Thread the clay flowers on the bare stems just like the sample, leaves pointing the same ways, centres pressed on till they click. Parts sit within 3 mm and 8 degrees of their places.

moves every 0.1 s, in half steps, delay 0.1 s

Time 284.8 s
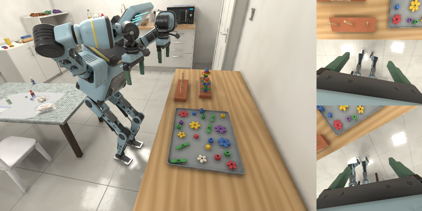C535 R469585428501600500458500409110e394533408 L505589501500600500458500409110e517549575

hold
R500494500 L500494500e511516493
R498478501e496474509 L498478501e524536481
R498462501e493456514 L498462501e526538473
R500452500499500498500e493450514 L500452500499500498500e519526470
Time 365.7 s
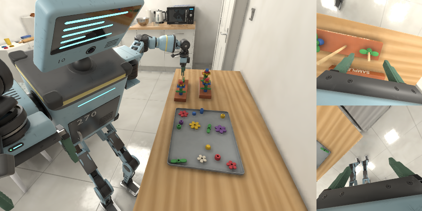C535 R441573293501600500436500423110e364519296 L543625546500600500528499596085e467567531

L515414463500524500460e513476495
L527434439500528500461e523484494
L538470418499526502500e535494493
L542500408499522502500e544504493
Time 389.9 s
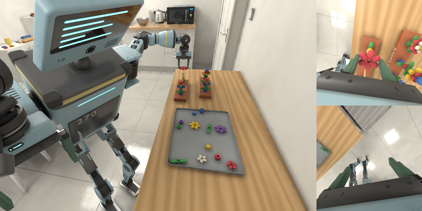C535 R441573293501600500436500423110e364519296 L543627546499600500598500478057e468567531

L501538498
L500542500
L500548500
L500538500
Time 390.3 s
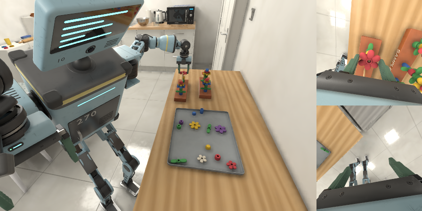C535 R441573293501600500436500423110e364518296 L543637546500600499598500478057e469570531

L500518500500500500510
L500506500
hold
L500500500
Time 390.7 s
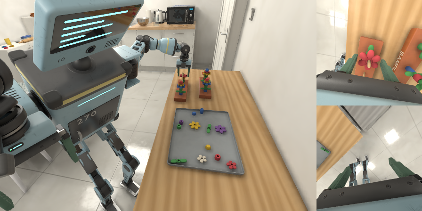C535 R441573293501600500436500423110e364518296 L543641546500600499598500478067e469571531

hold
hold
L498468501
L498432501499498498500e485482500
L500408500e489478499
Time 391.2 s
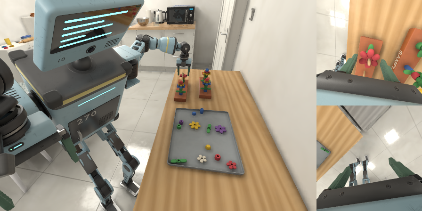C535 R441573293501600500436500423110e364518296 L543632546501600499598499479067e468569531

L498398494500498500500e495474497
L500400475501496502500e495470495
L500414452500496500488
L501446423500496500500
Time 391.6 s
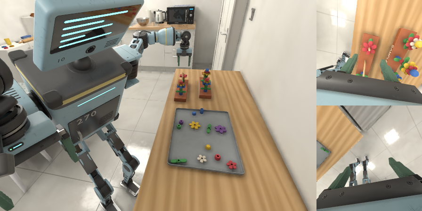C535 R441573293501600500436500423110e364518296 L543612539501600500598499481056e467563531

L499480403500496500500
L501506392500496500500
L501518392e510504499
L503522392498498501500e518508499
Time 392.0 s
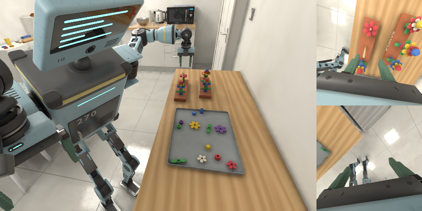C535 R441573293501600500436500423110e364518296 L543613516501600500599499484055e466561530

L503522392498496501500e526506497
L501522394e532504496
L500524390498498501500e542506493
L501522392498496501500e547508492
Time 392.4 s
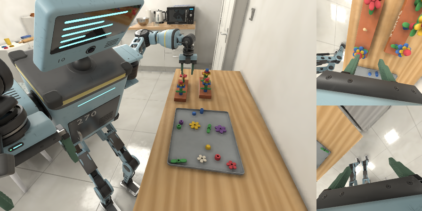C535 R441573293501600500436500423110e364519296 L543618493500600500599500486055e473562529

L501522394e559510487
L501522394500496500500e562516486
L501522392
L501522392500498500500
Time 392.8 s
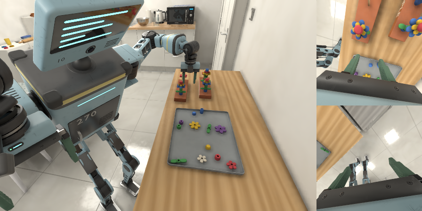C535 R441573293501600500436500423110e364518296 L543622473500600500599500488055e487565526

L501522392500496500500
L501522392
L501522394498496501500
L501522394
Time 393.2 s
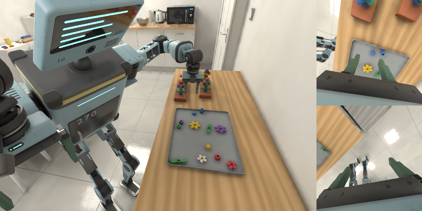C535 R441573293501600500436500423110e364518296 L544628447500600500600500491055e505572517

L501522394500498500500
L501522392500496500500
L501522394
L501522394500498500500e567548408
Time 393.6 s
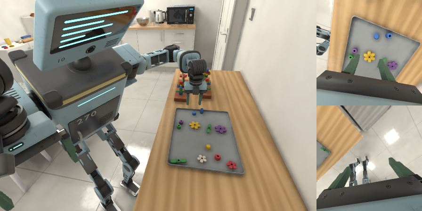C535 R441573293501600500436500423110e364518296 L544632427500600500600500493055e522584501

L501522392500498500500
L501522392499496498500
L501522394500496500500
L501522394500496500500
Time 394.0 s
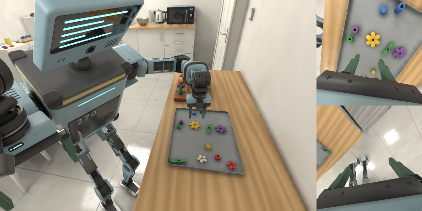C535 R441573293501600500436500423110e364518296 L544637404500600500600500496055e533593479

L501522392
L501522394499498498500
L501522392
L502526396498496501500
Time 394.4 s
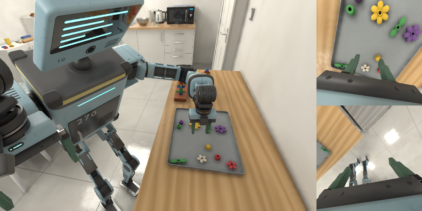C535 R441573293501600500436500423110e364518296 L544641381500600501600500497055e537599456

L501532402498496501500
L502536427
L500536454499498498500
L501524479
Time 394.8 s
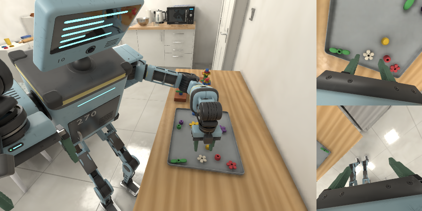C535 R441573293501600500436500423110e364518296 L544649364500600501600500500055e536603441

L500510494
hold
hold
L501532502500504500500
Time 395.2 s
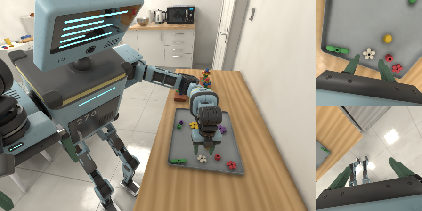C535 R441573293501600500436500423110e364519296 L544650364501600500600499500055e536603440

L499560502500508500500
L499558502
L500532500498502501500
L500514500
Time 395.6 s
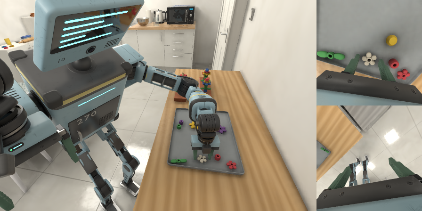C535 R441573293501600500436500423110e364519296 L543661364500600500600500496055e535608441

hold
L500500500
L500500500500500500483
hold
hold
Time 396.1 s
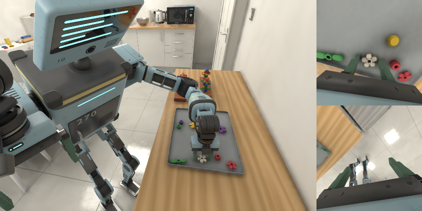C535 R441573293501600500436500423110e364519296 L543661364500600500600500496041e535608441

L500500500500500500496
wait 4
L499472513500498500508
L499446529
L501440558500498500500
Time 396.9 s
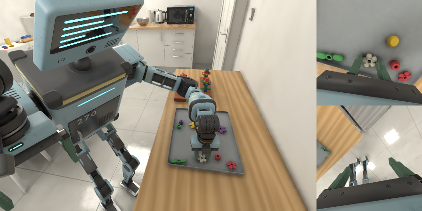C535 R441573293501600500436500423110e364519296 L543657366500600500600499497040e536606444

L498454585e509470582
L500464601501498502500
L499470606
L499472608501496502500
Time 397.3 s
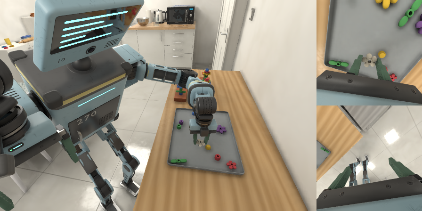C535 R441573293501600500436500423110e364519296 L543647384500600499600500498040e536600464

L499472606
L499472606502498499500
L499474606502498499500
L499474606
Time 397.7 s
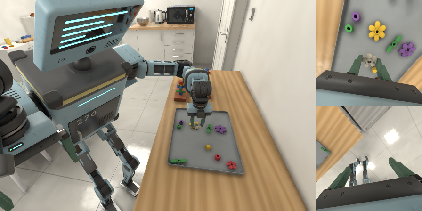C535 R441573293501600500436500423110e364519296 L543641410501600500600499501040e530593486

L498472604501498502500
L499472606
L498472604500498500500
L498472604500496500500
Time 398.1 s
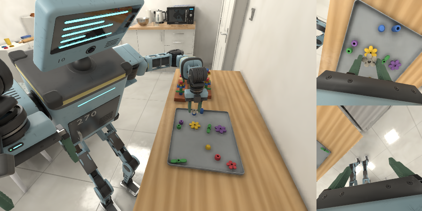C535 R441573293501600500436500423110e364519296 L543635429500600500600500502040e518582505

L501472605
L500474603
L500472603500498500500e417452553
L498472604
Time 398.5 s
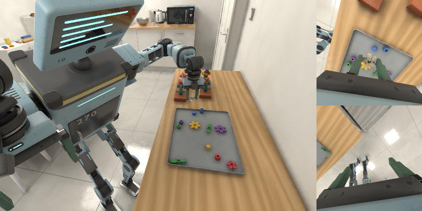C535 R441573293501600500436500423110e364519296 L543629452500600500600500503040e501569519

L499472606500496500500
L499472606
L500472603502498499500e429476523
L501472605502498499500e433484520
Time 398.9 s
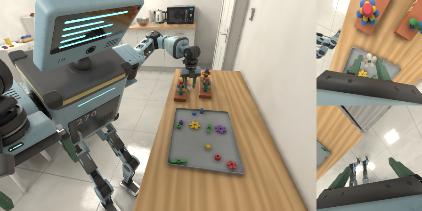C535 R441573293501600500436500423110e364519296 L543623475500600499600500506040e483562526

L498474604e440486514
L499474606500498500500e445488510
L500472603500496500500e454492508
L500472603e462494506
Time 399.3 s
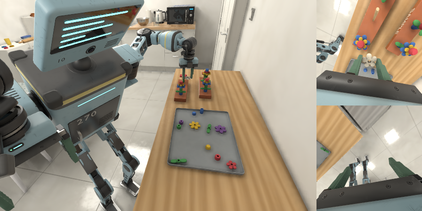C535 R441573293501600500436500423110e364518296 L543617497500600499600500507040e471559529

L499474606e470494504
L499472606502498499500e476496502
L500472603e484496500
L501476605502498499500e494498500
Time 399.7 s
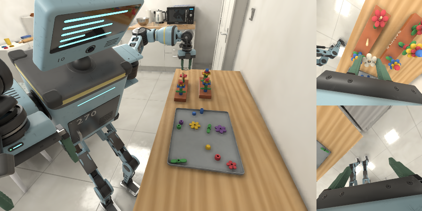C535 R441573293501600500436500423110e364519296 L543611520500600500600500509040e466559530

L499482606502496499500
L499510598
L500538585500496500500
L501554551
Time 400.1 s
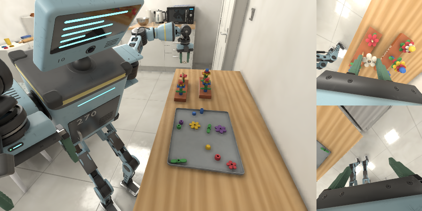C535 R441573293501600500436500423110e364519296 L542611541500600500599500511040e466560530

L502552522
L501532504
L500510500
hold
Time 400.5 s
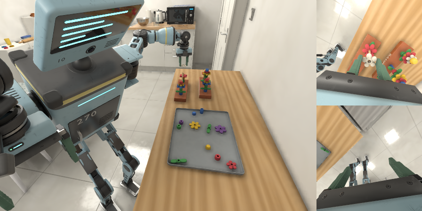C535 R441573293501600500436500423110e364519296 L543619546500600500599500512040e467562530

L500500500
L500504500500500500509
L502518499e505512503
L502536499501502502500e505518503
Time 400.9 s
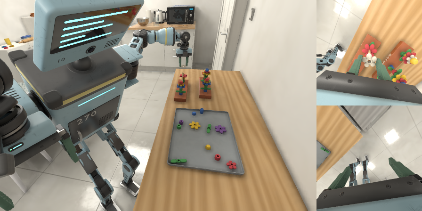C535 R441573293501600500436500423110e364518296 L543621546500600500599500512041e467563531

L502548499e505518503
L500552500500502500500
L500546500
L500536500
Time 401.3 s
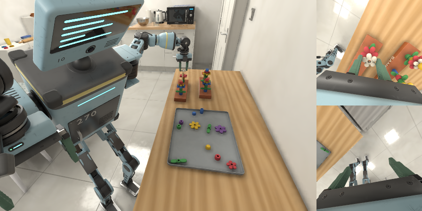C535 R441573293501600500436500423110e364518296 L543631546500600500599500510041e468566531

L500532500
L500530500
L500522500
L500512500500500500510
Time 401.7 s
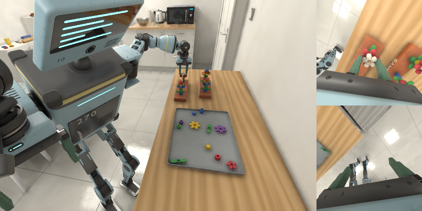C535 R441573293501600500436500423110e364518296 L543637546500600500599500510041e469568531

L500504500
hold
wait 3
L500466500
L500432500500498500500e491484498
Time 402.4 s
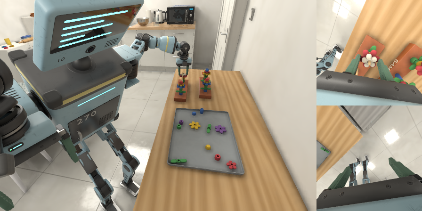C535 R441573293501600500436500423110e364518296 L543637546500600500599500510051e469567531

L499406496e493478498
L501398487500496500489e495472495
L502410460500494500500e497468495
L504432429500494500500e497474495
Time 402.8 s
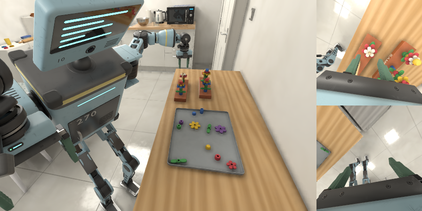C535 R441573293501600500436500423110e364518296 L543617544500600500599500513040e467561530

L508468405500496500500e501484496
L509500394501496502500e508494498
L510520390e516500498
L508524390498496501500e520500497
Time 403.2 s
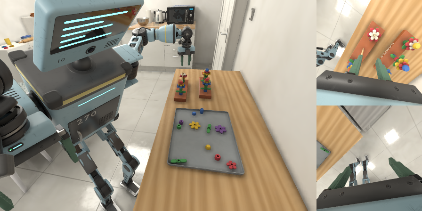C535 R441573293501600500436500423110e364518296 L545612524500600501599500516040e468559529

L508526388498496501500e528504497
L508524390498496501500e538504494
L509526392500496500500e544508493
L509526392500496500500e551512491
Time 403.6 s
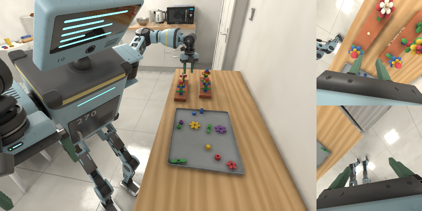C535 R441573293501600500436500423110e364519296 L546618500500600500598500519040e476560528

L508524390498496501500e559516487
L507524393498496501500e562518484
L508524390500496500500e572526477
L508524390500496500500
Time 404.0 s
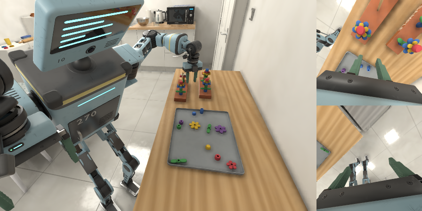C535 R441573293501600500436500423110e364518296 L548623477500600500598500522040e490564524

L509526392
L508524390500496500500
L509524392
L509524392498496501500
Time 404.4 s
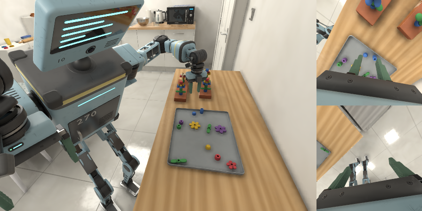C535 R441573293501600500436500423110e364519296 L550629451500600501597500525040e508573515

L508524390498496499500
L509524392499496498500
L509524392500496500500
L509524392500496500500e560548412
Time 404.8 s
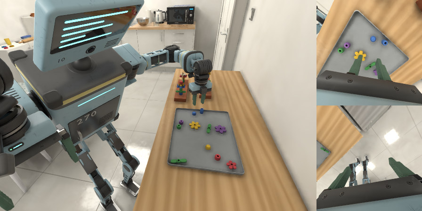C535 R441573293501600500436500423110e364519296 L552634427500600500596500528040e523586499

L508524390
L508524390500496500500
L506526391500496500500
L509526392499496498500
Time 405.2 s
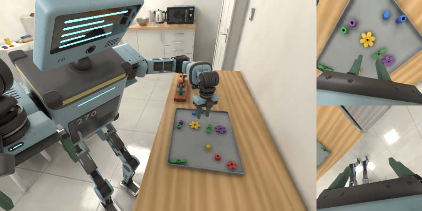C535 R441573293501600500436500423110e364518296 L553639406499600500595501530040e534595477

L509528394
L507534401500496500500
L505538424
L504538451498498499500
